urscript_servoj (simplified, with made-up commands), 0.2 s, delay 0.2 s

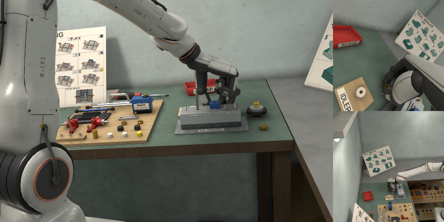R joints 15 12 109 -51 38 54, 634 -215 22, 1 -2 -100, 66 -75 3, 14, tips 20 48 177, 34 82 179, 8 85 178, -14 61 79, -31 60 72. Torso joints 409. Base. Camera -377 -433 400, 88 33 -34, 31 -94 -11
servoj([0.2568, 0.2025, 1.9082, -0.8830, 0.6604, 0.9437])
rq_move(229)
set_thumb([0.020, 0.048, 0.177])
set_index([0.034, 0.082, 0.179])
set_middle([0.008, 0.085, 0.178])
set_ring([-0.014, 0.061, 0.079])
set_little([-0.031, 0.060, 0.072])
set_torso([0.409])
set_base([0.000, 0.000, 0.0000])

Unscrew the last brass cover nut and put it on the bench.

servoj([0.2558, 0.1984, 1.9059, -0.8805, 0.6660, 0.9371])
rq_move(166)
set_thumb([0.021, 0.028, 0.176])
set_index([0.034, 0.100, 0.178])
set_middle([0.008, 0.103, 0.178])
set_ring([-0.014, 0.059, 0.087])
set_little([-0.030, 0.057, 0.079])
set_base([0.000, 0.000, 0.0003])
